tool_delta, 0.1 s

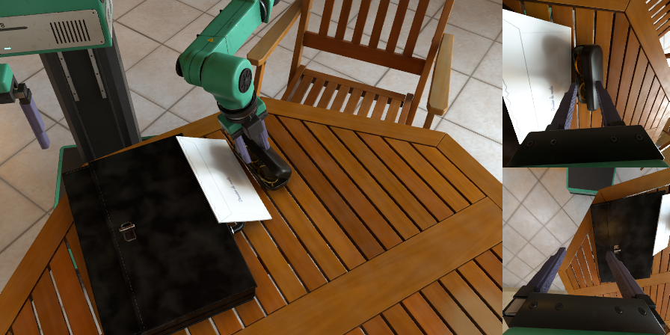R -366 577 510, 0 100 0, 99 0 16, 80. L 9 762 656, 20 97 14, 79 -24 56, 36. Camera 1556, 0 78 63, 100 0 0

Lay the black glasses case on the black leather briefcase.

R500500500500500500500 L500490504517500500500
